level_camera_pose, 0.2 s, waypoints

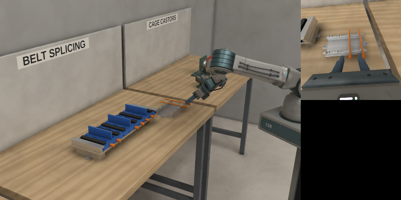R 222 729 1858, -62 69 36, 49 -1 87, 42. Base. Camera 802, 0 36 93, 100 0 0
R556682715438569536549499587042 B500500500

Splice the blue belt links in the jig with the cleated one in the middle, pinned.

R555686715438570535549500587030 B499500500
